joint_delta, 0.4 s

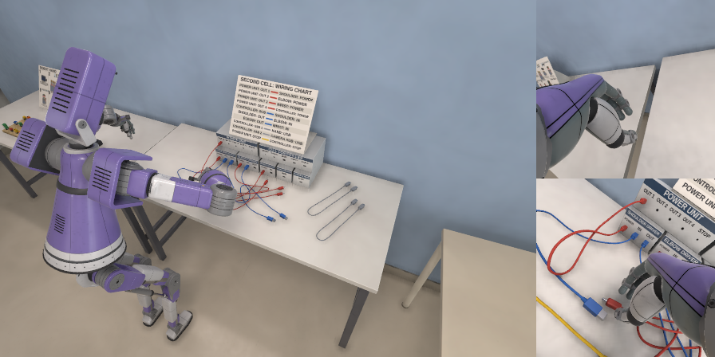R joints 72 68 -87 117 27 -40 65, 436 -215 33, -1 11 -99, 98 21 2, 23, tips 15 28 125, 24 66 125, 6 66 125, -10 40 66. L joints 58 65 -39 126 36 -94 85, 467 310 193, 8 -6 -100, -78 -63 -2, 25, tips 15 -27 124, 24 -67 125, 7 -67 125, -10 -40 66. Torso joints 469. Base. Camera -379 -945 1113, 64 34 -69, 44 -90 -3

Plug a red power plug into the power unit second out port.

R472480503477462510521499t500502500i500498500m500498500r500500500 L500500500500500500500501t500500500i499500500m500500500r500500499 B500500500
